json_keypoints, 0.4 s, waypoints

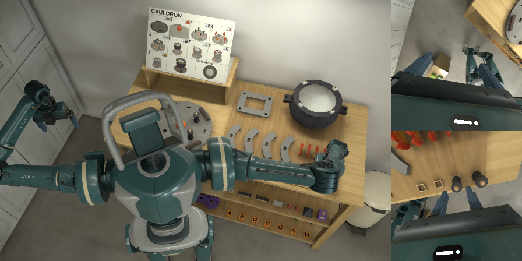R 122 -673 107, -1 1 -100, -39 -92 0, 43. L 299 364 403, 0 0 -100, 0 -100 0, 110. Base. Camera -483 -111 1469, 55 -3 -84, -10 -99 -4
{"right": {"points": [123.6, -673.3, 227.5, 134.5, -643.7, 107.5, 110.2, -701.5, 107.4]}, "left": {"points": [298.8, 363.6, 522.7, 298.8, 298.5, 402.7, 298.7, 428.5, 402.6]}, "base": [0.0, 0.0, 0.000]}

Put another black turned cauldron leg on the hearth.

{"right": {"points": [125.1, -673.8, 186.7, 135.8, -644.4, 66.7, 111.5, -702.1, 66.7]}, "left": {"points": [298.7, 363.6, 522.7, 298.7, 298.6, 402.7, 298.6, 428.6, 402.7]}}
